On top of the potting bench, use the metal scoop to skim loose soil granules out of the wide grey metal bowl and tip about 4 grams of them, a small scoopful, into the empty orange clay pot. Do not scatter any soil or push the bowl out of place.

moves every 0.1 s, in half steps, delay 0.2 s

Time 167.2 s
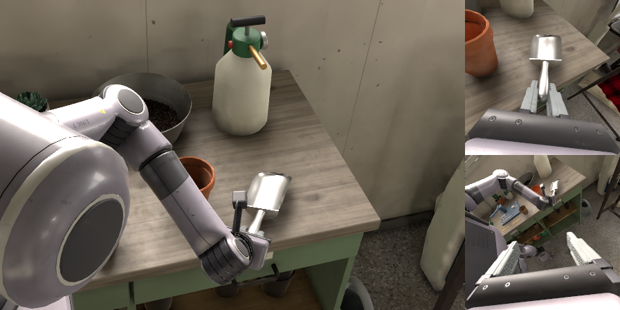C543 R521659335481565574596528500094e528676246 L524738449526562574594500467022e463673453

L458434544493508508500
L448436551490510509500
L441438552490512509500
L434442554489512511500
L429448550489512511500
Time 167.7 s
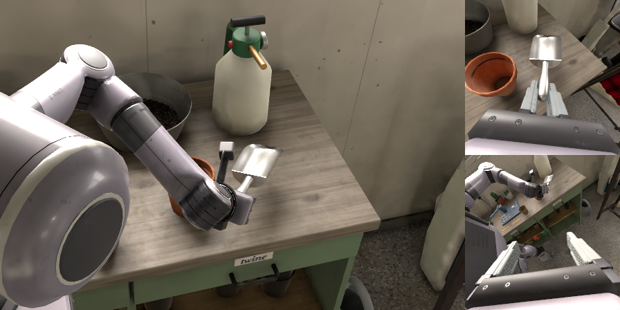C543 R521659335481565574596528500094e528676246 L515721458527569568592503460022e447660463

L426454549489512511500
L419458548491512512500
L415462549491512512500
L414466546491512512500
L412468545491512514500
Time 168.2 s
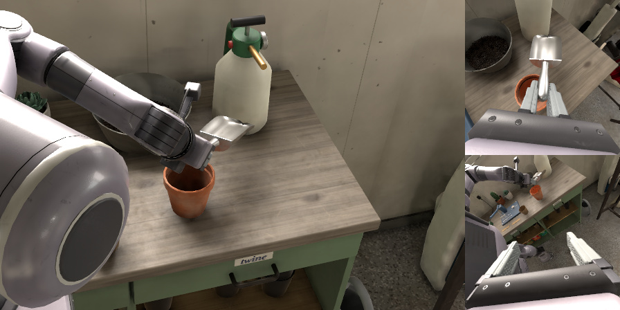C543 R521659335481565574596528500094e528676246 L496708471527578557586507449022e416649466

L410470545491512514500e402488454
L407470546491514514500e409496448
L410472545491514512500
L410474545491514514500
L410474545492514514500
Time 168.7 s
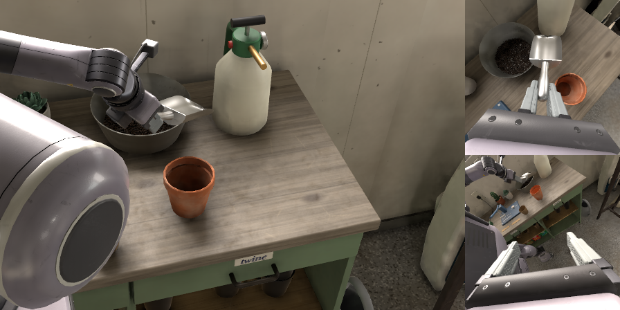C543 R521659335481565574596528500094e528676246 L473699483524586546578511438022e388645455

L410474545492514514500e457496460
L412476545492512514500e469502469
L419480544491512514500
L427488540491512514500
L447502533492510514500
